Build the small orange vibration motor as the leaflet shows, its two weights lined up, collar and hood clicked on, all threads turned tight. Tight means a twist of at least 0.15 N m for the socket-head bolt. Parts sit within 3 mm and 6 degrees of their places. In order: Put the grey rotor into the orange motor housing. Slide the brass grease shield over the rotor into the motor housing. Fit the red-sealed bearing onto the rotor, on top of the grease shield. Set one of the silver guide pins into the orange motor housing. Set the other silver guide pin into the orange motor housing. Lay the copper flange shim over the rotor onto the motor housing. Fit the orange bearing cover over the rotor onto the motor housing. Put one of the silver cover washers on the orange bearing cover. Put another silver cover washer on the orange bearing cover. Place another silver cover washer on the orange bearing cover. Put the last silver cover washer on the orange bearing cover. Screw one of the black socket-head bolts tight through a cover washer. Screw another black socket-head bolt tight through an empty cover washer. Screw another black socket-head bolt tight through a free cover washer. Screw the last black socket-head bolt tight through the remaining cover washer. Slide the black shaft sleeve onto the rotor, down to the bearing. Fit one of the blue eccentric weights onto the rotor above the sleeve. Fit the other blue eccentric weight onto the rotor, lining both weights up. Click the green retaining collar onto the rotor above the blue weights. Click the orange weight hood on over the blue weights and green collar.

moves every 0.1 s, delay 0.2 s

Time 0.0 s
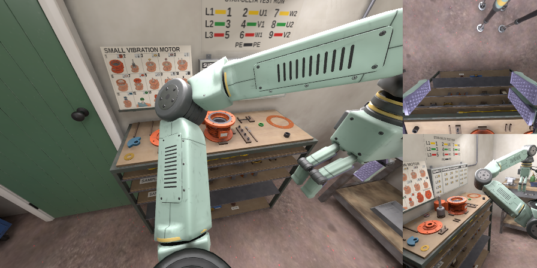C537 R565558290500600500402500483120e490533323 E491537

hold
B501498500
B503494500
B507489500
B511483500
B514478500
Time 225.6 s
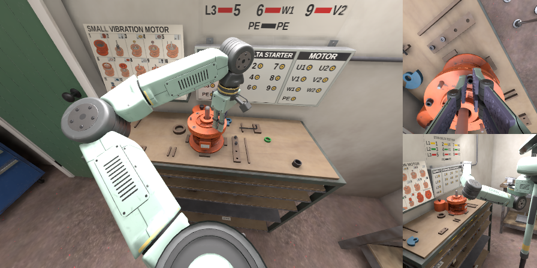C543 R518582352493599508422500438009e445546307 E509543

R500501500496554505500e501500501
R500500500496554505500e501502502
R500500500496554505500e500499500
R500500500497553505500
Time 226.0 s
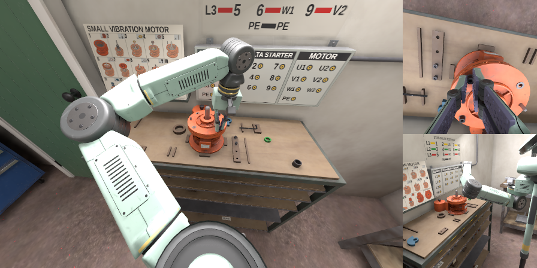C543 R518582352493599508401492513009e445546308 E509543

R500500500497550505500
R500500500498531503500
R500500500499511501500
hold
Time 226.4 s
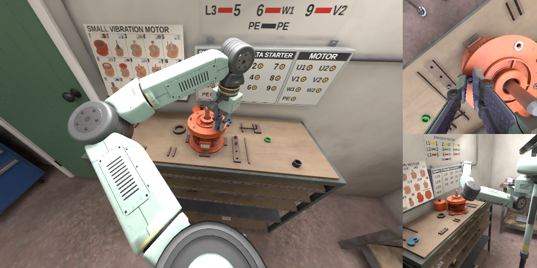C543 R518582352493599508431489571009e445550309 E509543

hold
R500500500502476499507e500488494
R500501501504452497500
R500501501505444495500
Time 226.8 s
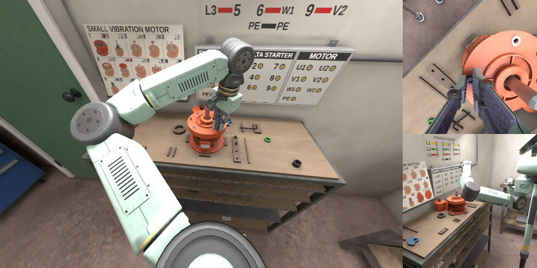C543 R518582352493599508422489562010e445548308 E509543

R500501501505443495500
R500500500505443495500e502477487
R500499500505442495500e501485491
R500499500505444494500e500495497
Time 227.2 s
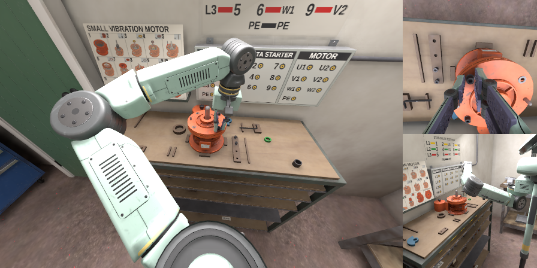C543 R518582353492599509402494481016e446539303 E509543

R500500501505443494500e499503502
R499500500505442494500e500499499
R500500500505442495500e500501500
R500500500505441495500e501496498
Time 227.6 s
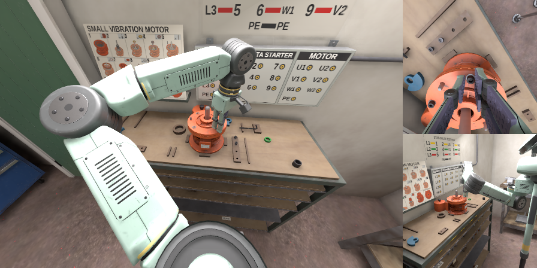C543 R518582353492599510449504414016e446538303 E509543

R500501500506443494500e499501500
R499500500506444494500e499500499
R499500500505444494500e499503501
R499500500505443494500e500499499
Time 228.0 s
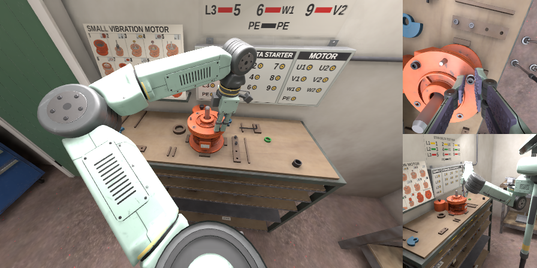C543 R518582353491599511533513407016e446538302 E509543

R500501500506442494500e500502501
R500500499506444494500e500498499
R500500499506443494500e500500500
R500500499506443494500e501496498
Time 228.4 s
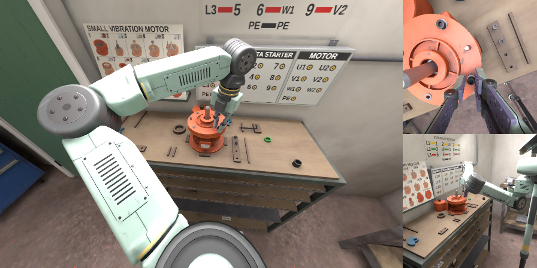C543 R518582352491599511593512465016e446538302 E509543

R500500499506442493500e500501501
R500500500505443493500e500499499
R500501500505444493500e500501501
R500500500506443494500e500503502
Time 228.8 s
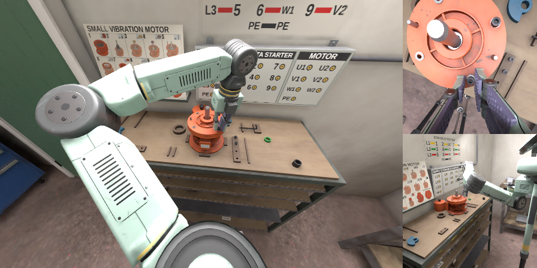C543 R518583352491599512587503549016e446537302 E509543

R501500499506442494500e500502502
R501500499506443493500
R501500500506447494500e502484491
R500500500504467496500
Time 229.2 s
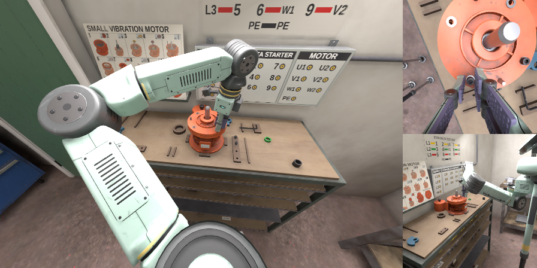C543 R518583352490599512520490598016e446536301 E509543

hold
R500500500500498500500
hold
hold
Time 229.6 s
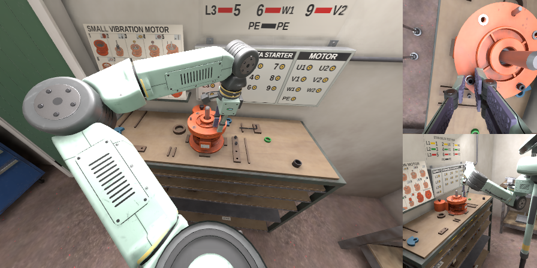C543 R518583352490599512490487599016e447533300 E509543

hold
R499499500500504500492
R500499500498522503500
R499500500496542505500
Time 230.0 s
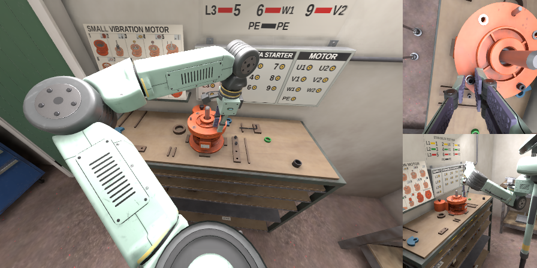C543 R518583352490599512493487599016e446534300 E509543

R500501500494552507500
R499501500494553507500e499521513
R499501501494554507500
R499501501494553507497
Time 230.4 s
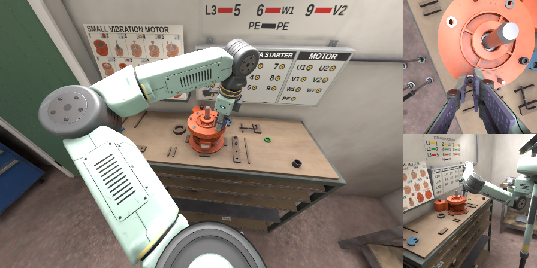C543 R518582352490599512559496581010e445541304 E509543

R499501501495552507500e500508504
R499501501495553507500e500502501
R500501501494553507500e500502501
R500501501494553507500e500498499
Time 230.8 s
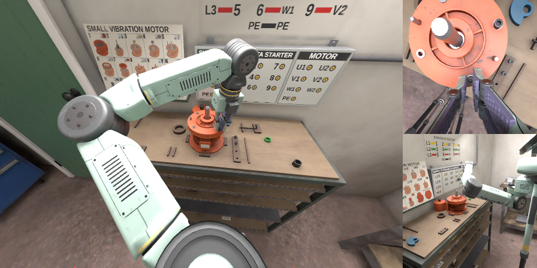C543 R518582352490599513599508514009e445545307 E509543

R500501501494554507500
R500501501495553507500e501500501
R500501501495552507500e500498499
R500501501495553508500e501500501
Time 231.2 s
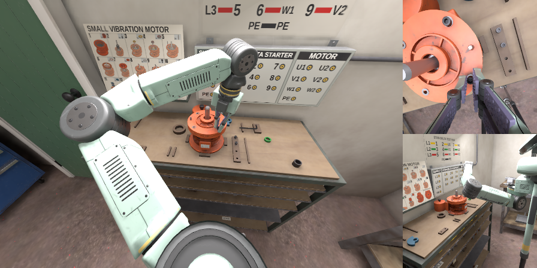C543 R518582352490599512578515439009e445545307 E509543

R500501501495552507500e501497499
R500501501494554507500
R500501501495553507500e501500501
R500501501495552507500e500498499
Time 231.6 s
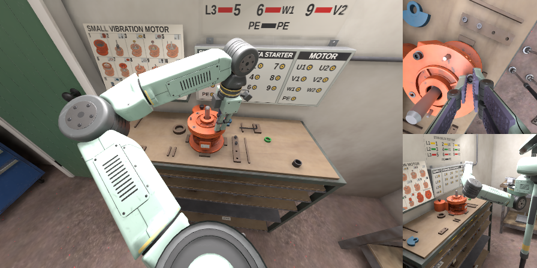C543 R518582353490599512509513401009e445546307 E509543

R500501500495552507500e501500501
R500501500495553508500e501497499
R500501500495553508500
R500501500494553507500e501500501
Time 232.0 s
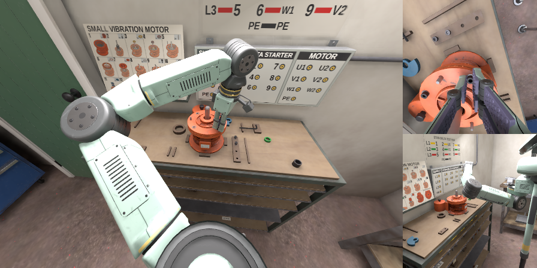C543 R518582352490599513435503424009e446545307 E509543

R500501500494553507500e501497499
R500501500495552507500e501500501
R500501500495552507500e500498499
R500500500495552507500
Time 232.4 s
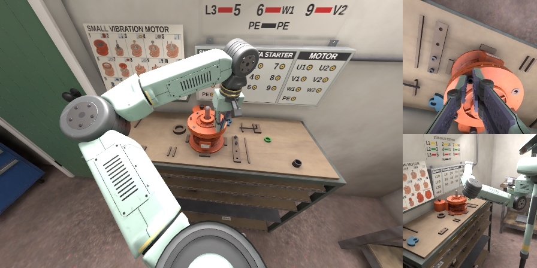C543 R518582352490599512401491494009e445546307 E509543

R500500500495553508500
R500500500495550507500e501499500
R500500500497531504500e500489494
R500500500499510502500
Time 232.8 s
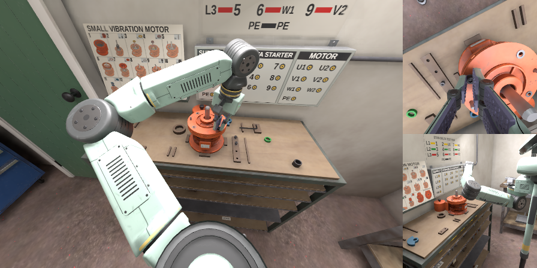C543 R518582352490599512427484566009e446547308 E509543

hold
hold
R500501501503476497507
R500501501505453494500
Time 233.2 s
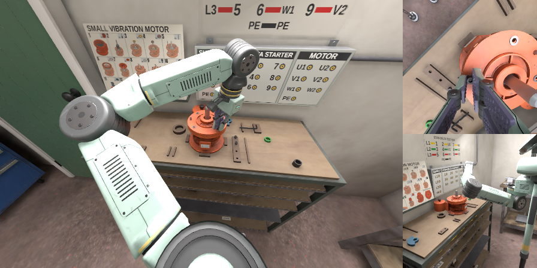C543 R518582352490599512433484573009e446545307 E509543

R500501501506444493500
R500501501506443493500
R500499500506444493500e500492495
R500499500506443493500
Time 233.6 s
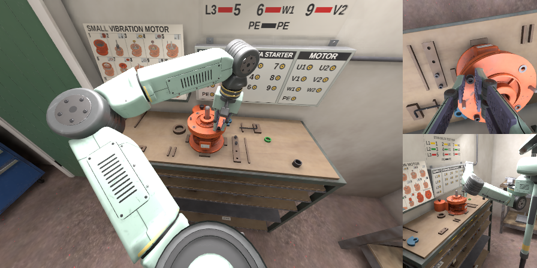C543 R518583352489599513401489503016e446538303 E509543

R500500501506443492500e500501501
R500500501507443492500e499501500
R499501501506443492500e499504502
R499500500506444493500e500499499
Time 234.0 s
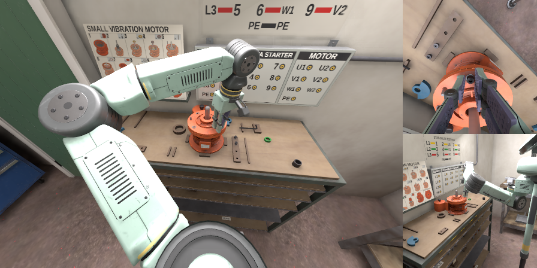C543 R518583353490599513432502427016e446537303 E509543

R500500500506443493500e500503502
R500500500506442493500
R499500500506443492500e499500499
R499499500507443493500e499500499
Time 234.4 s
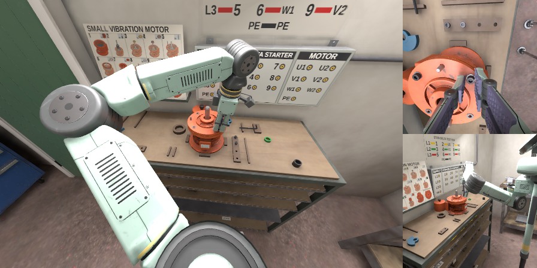C543 R518583353489599512511513401016e446537303 E509543

R500500500507442493500e499503501
R500500499507443492500e500499499
R500501499506443492500e499502500
R499500499506444492500e500499499
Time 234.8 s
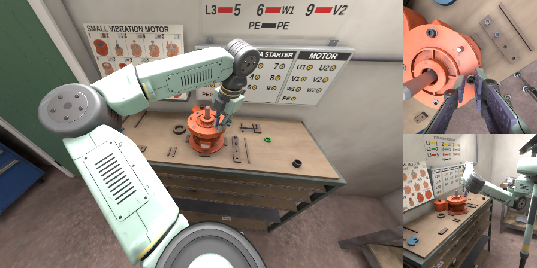C543 R518582352489599513583516447016e446537302 E509543

R500500500506443492500e500502501
R500500500506444493500e500499500
R500501500506443493500e500502502
R500500499507442493500e500499499
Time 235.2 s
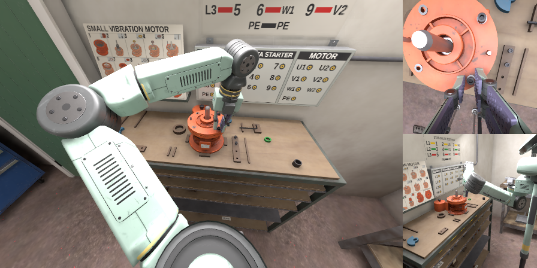C543 R518583352489599513596507528016e446538302 E509543

R501500499507444492500e500498498
R501500499506443492500e500498499
R500501500506442492500
R500501500506447493500e502491495
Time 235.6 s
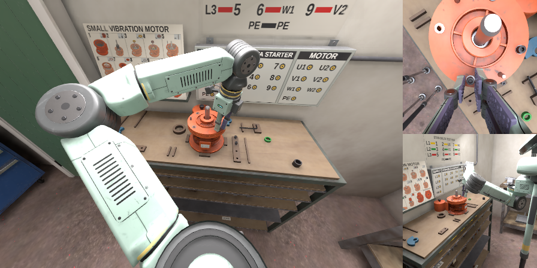C543 R518583352489599513541492591016e446537302 E509543

R500500500504467496500
R500500500501488498500e500502501
R500500500
hold
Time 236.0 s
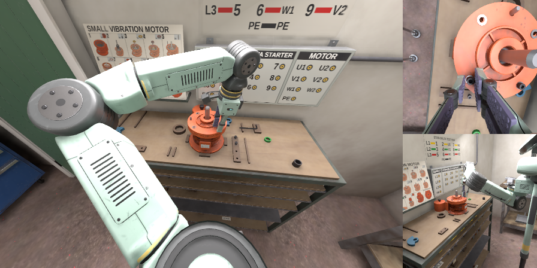C543 R518583352489598513491486599016e446535301 E509543

R500500500500504501492
R500500500498523503500
R500500500495542506500
R499500501494551507500e498519512
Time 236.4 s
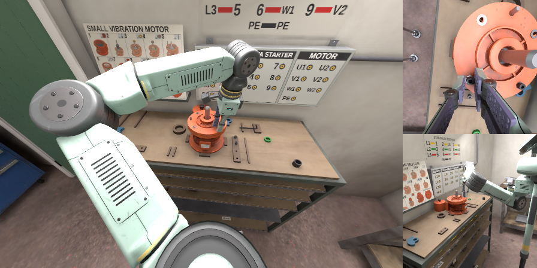C543 R518583352489598513505487599012e446536302 E509543

R499500501494553507500
R499500501494552507497
R499500501494554508500
R499500501495554508500e500503501
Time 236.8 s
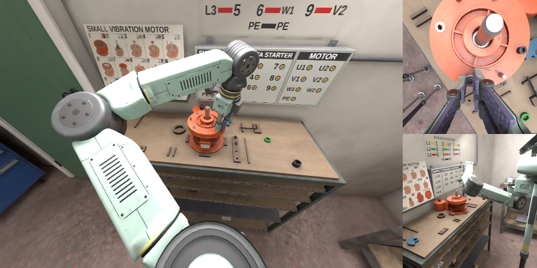C543 R518583352489599513574499568010e445544306 E509543

R499500501495553507500
R499500501494553508500e500496498
R499500501494552508500e501496499
R499500501495553508500e501501501
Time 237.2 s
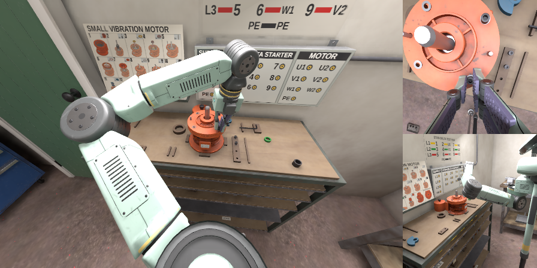C543 R518583352490599513599511494010e445545307 E509543

R500500501495552508495e500498499
R500500501494553508500
R500501501494553508500e501495498
R500501501494553508500
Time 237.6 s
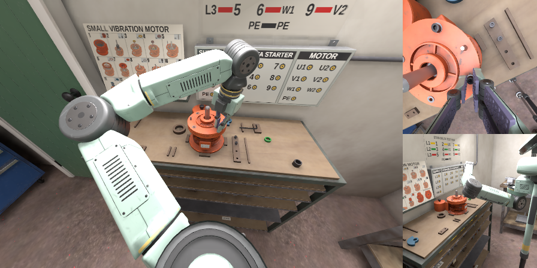C543 R518582352489599513563517424009e445546308 E509543

R500501501494554508500e501501502
R500501501494553508500e501496499
R500501501495552508500
R500501500495553508500e501499500
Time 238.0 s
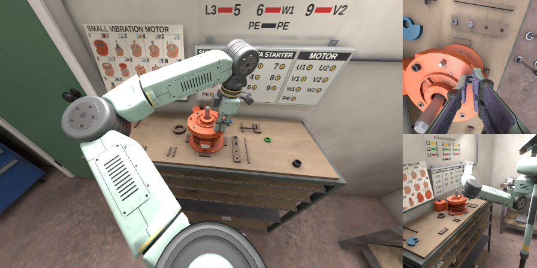C543 R518582352489599513487512401009e446545307 E509543

R500501501494553508500e501496499
R500501500494554508500e501499500
R500501500494552508500e501496499
R500501500494552508500
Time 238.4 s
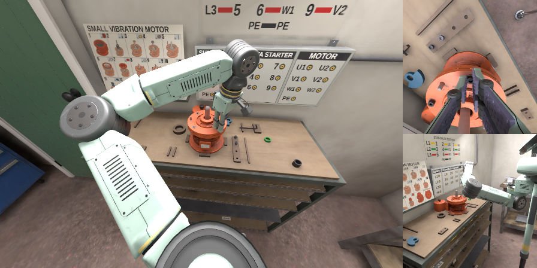C543 R518582352490599513420500440009e445545307 E509543

R500501500494553508500e501498500
R500501500494553508500e500497498
R500500500502483498500e499503501
R500500501
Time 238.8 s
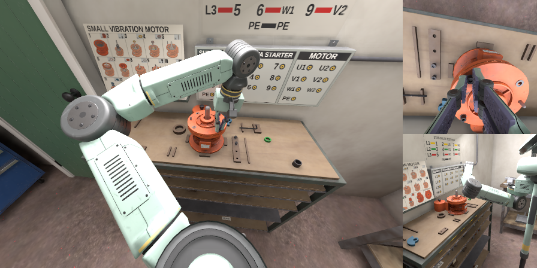C543 R518582352489599513402487514009e446545307 E509543

hold
hold
hold
R500499500499512501500
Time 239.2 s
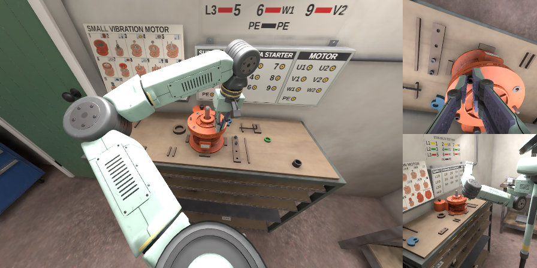C543 R518583352489599513402492480009e446546308 E509543

R500498500498526503500e499493496
R500498500497533504500
R500500500501495499500e500504502
hold
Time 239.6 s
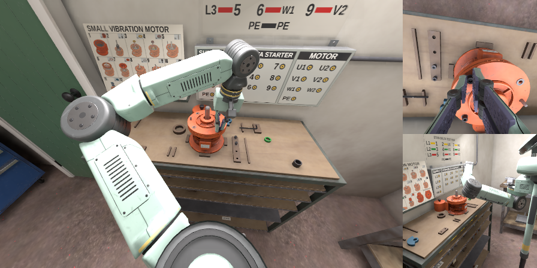C543 R518583352490599513401489509009e445545307 E509543

R500500500501491499500
hold
hold
R500498500498521503500e501492496
R500498499496538505500e501494497
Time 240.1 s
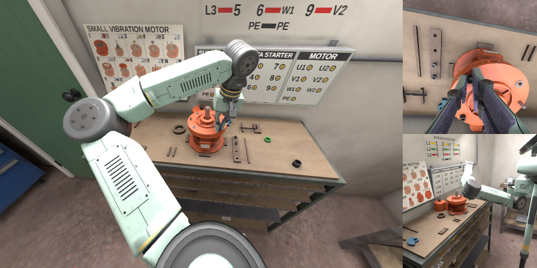C543 R518583352490599513401491493009e445547308 E509543

R500498500497529504500
R500498500499512502500
hold
hold
